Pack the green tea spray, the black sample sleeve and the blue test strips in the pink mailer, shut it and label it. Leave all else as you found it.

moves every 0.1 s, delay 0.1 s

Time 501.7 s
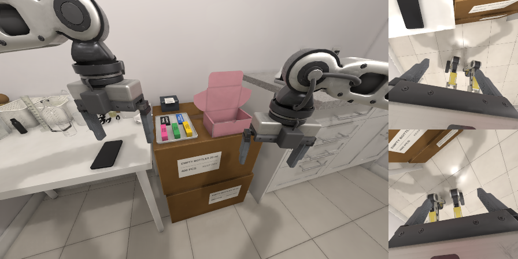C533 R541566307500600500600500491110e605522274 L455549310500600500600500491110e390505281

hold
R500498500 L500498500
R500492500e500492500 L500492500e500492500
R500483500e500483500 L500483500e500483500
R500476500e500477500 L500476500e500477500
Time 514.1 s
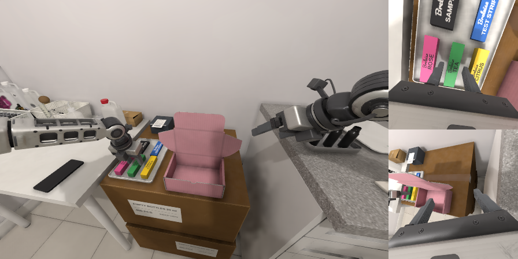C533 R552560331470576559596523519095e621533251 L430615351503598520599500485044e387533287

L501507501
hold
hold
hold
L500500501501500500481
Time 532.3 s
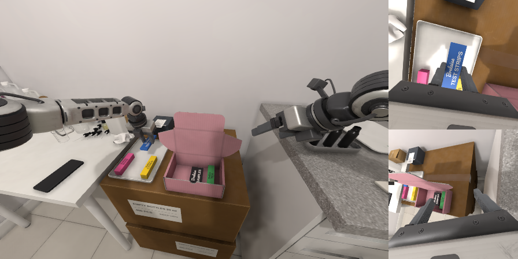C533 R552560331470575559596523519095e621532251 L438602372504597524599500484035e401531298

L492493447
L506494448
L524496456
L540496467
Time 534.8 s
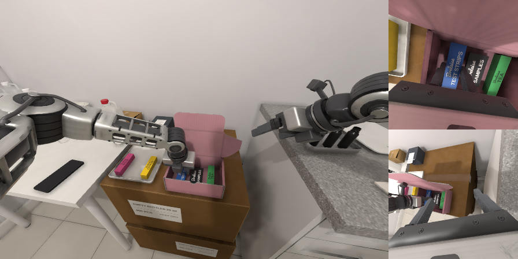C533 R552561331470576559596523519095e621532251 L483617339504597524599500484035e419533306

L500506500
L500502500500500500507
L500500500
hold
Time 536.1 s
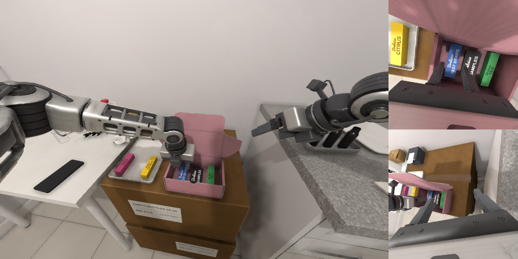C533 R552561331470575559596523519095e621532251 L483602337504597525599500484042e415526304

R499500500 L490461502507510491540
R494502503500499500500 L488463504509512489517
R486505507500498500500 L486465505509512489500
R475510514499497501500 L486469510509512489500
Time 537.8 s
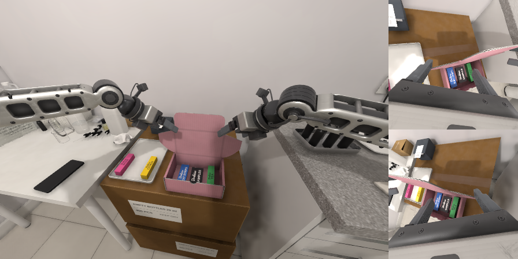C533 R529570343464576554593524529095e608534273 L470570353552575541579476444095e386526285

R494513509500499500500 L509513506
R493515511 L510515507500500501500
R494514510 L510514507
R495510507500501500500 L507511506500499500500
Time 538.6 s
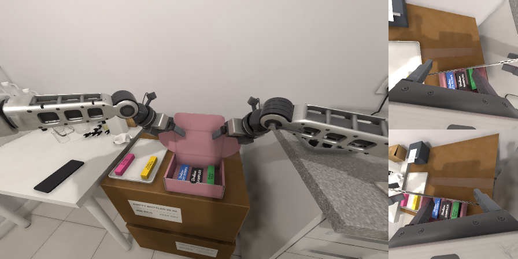C533 R526578349468576557595524521095e604538278 L475578357548576545584476451095e391528290

R499496494495513510500 L499496494493487492500
R498497494495513510500 L500497494492487492500
R497497495495512510500 L501497494492488492500
R497498495495512509500 L501498494492488493500
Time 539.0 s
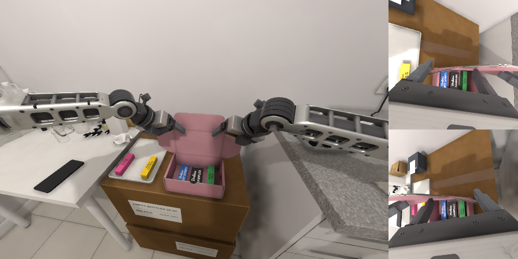C533 R525576347470575559592539498095e604539278 L475576355546576546589462474095e390526289

R498499495495512509500 L500499494493488493500
R499501494495511508488 L500500494493489493492
R500502494496508505500 L500501494495492495500
R499504494496505501479 L502502494497495497490
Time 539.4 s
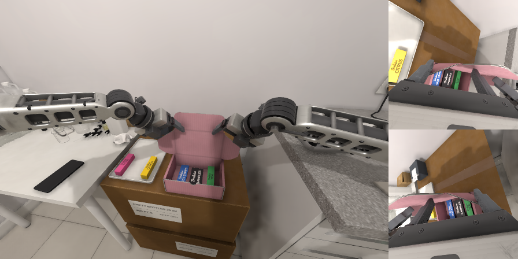C533 R525576344470576558585548480084e604540277 L475576352547576546587451492087e389527288

R496506493494501495500 L503502493
R494508492492498490488 L503502493499499499491
R494508493491497488500 L503502493
R494506495490497487488e480487518 L504503494500500500492
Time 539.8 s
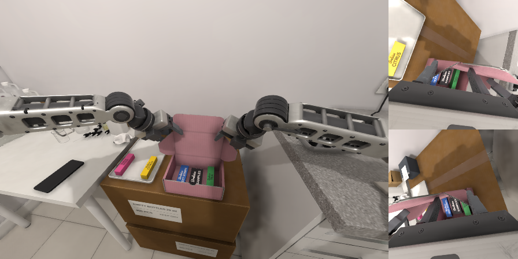C533 R523579341478583551589539476062e601539280 L476577349546576546586449496072e388527287

R495505497491497488500e478487516 L504503495
R495504497492497489490 L504502496500500500493e501499501
R495504497491497488500 L505502496
R494502498491497488488 L506501497500500499491
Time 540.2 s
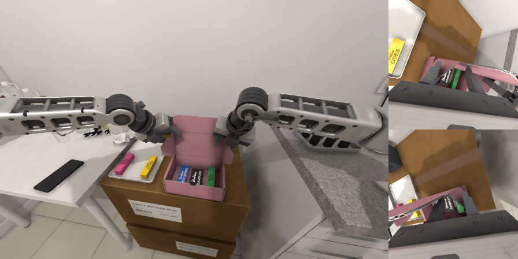C534 R522580340490591540594522475041e593534287 L477577347546576546587450496057e388527288

R495503499491497488500 L507503497
R496503499492497490491 L508502498500501500496
R500503499495498494500
R505502499498499497500
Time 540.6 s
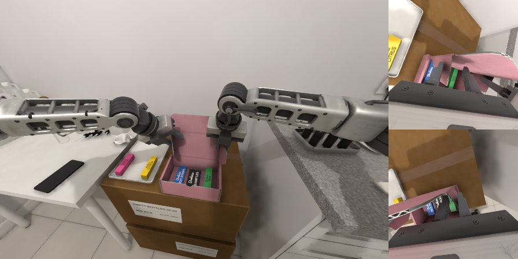C533 R520582339505596528597502477021e583531292 L479578346546576546586450496045e390527289

R506500500 L501500500
hold
hold
R500500500500500500479
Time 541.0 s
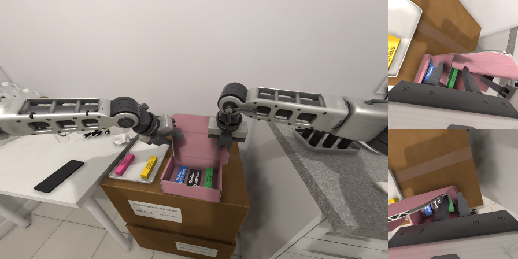C533 R522582339506596527597500477021e583531292 L480578346546576546586450496045e390527289

hold
hold
hold
hold
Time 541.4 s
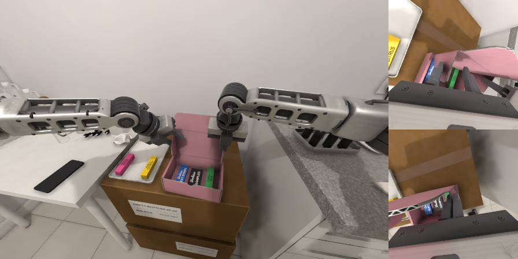C533 R522582339506596527597500477002e583531292 L480578346546576546586450496045e390527289

hold
R498501496506500499504 L499503494503504501500
R497503491512500497500 L498507487506508503500
R496505487517500496500 L497510481508511505500
R497506487518500496500 L498512480509512506500
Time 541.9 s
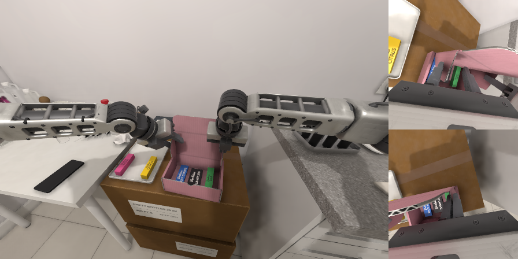C533 R522583337509592538597500477002e585531291 L479580343547574547587453486045e388528288

R497508487519500496500 L498515480510513506500
R497509487519500495500 L497517480509513506500
R497510487519500495500 L497519480509513506500
R497511488519500496500 L496520482509513506500
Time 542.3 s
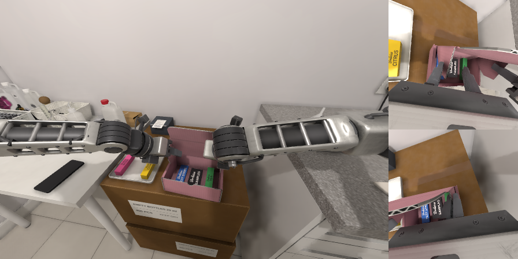C533 R520586331515576563597500477002e584532292 L478587334550572548586465464045e384532284

R497512489519500496500 L496521484509513506500e494506493
R497512490518500496500e476502510 L495519485509512506500
R497513491518500495500e466495511 L491508482506508503500
R498513493517500495500e464494511 L484496479501502501494
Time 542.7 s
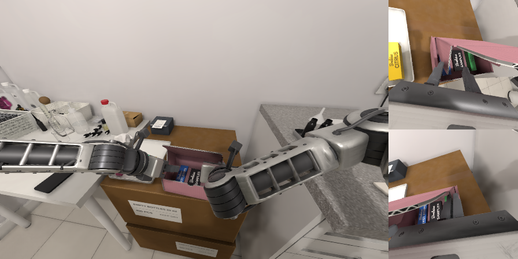C534 R519590327518557580597501477002e576535295 L476594328552570549581477447045e381535281

R499508496511500497500 L478482483495497503500
R500503499 L476471489490495506494
L475468493486493508500
L476464496485492508497
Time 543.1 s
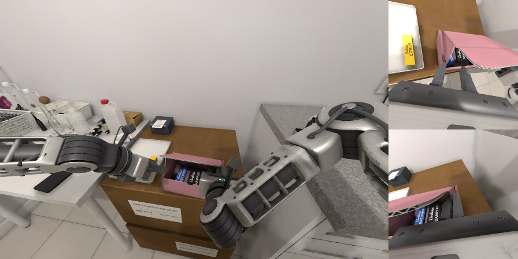C533 R519593325520542589597500478002e566534298 L466586321546577544584478450033e375531271

L485460497486493508500
L498458497489493509500
L517460497492493510500e526462529
L532467496495494509500e539457536
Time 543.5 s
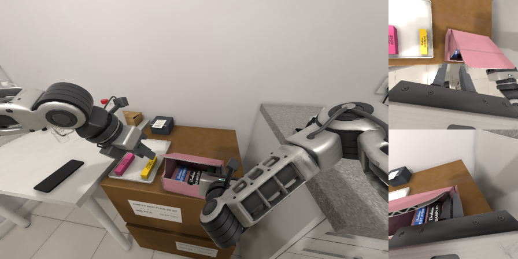C533 R519593325520542589597500478002e566534298 L462569319532589534591481464030e377522271

L543482492497495509500e549460539
L549496489497495509500e558466539
L552504488497494508500e565472536
R500500500 L551506488497495508500e567478529
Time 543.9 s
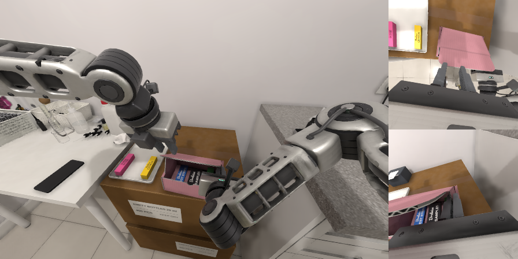C533 R519593325521542589597500478002e566534298 L478563316519593531595491471030e397506287

L543506489497496506500e558485520
L532504491498497505500
L518502495
hold
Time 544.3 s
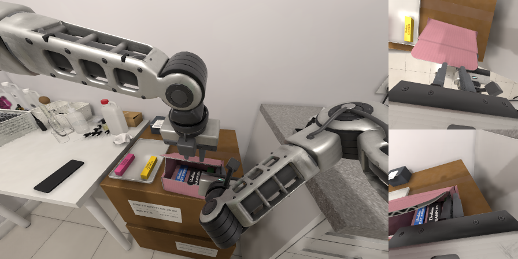C533 R519593325520542588597500478002e566534298 L497565311506596528597500478030e421499296

hold
hold
R500500500500500501490 L499505503
L499510505
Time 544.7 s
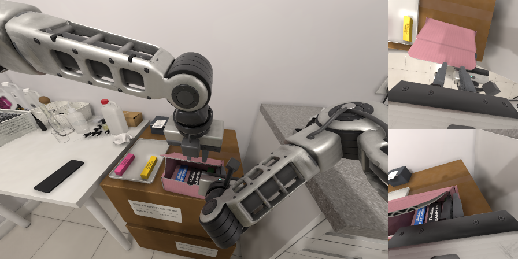C533 R519593325520542588597500478002e566534298 L498566311507596528597500478030e423498297

L499510504
L500507502
hold
R500500500500500500528
